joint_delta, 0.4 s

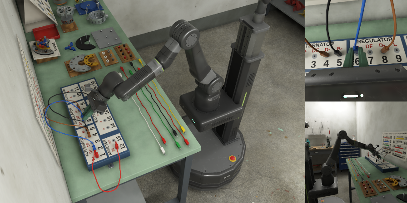R joints -9 34 76 -16 25 20, 754 17 78, 72 0 -69, 0 -100 0, 11. Torso joints 275. Base. Camera 826 958 1146, -27 -62 -74, -91 42 -1

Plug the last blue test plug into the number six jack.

R501504504497493503489 B500500500
